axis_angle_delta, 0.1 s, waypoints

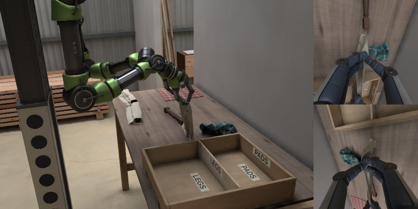R 531 -121 232, 34 -1 -94, -94 2 -34, 0, tips 0 -4 144, 12 2 144, -12 2 145. L 533 41 232, 34 1 -94, 94 4 34, 0, tips 0 5 146, 12 -4 147, -12 -4 147. Base. Camera 96 -1283 685, 23 91 -35, 96 -26 -4

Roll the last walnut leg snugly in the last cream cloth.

right position: -0.6 -0.1 -0.2; thumb: 0.0 2.4 -1.6; index: 0.0 -1.7 -1.0; middle: 0.0 -2.0 -1.1
left position: -0.6 0.1 -0.3; rotation: 0.08 1.00 -0.03 0.6; gripper: 0.0; thumb: 0.0 -1.0 -0.4; index: 0.0 0.9 -0.4; middle: 0.0 0.9 -0.4
base: 0.0 0.0 0.0
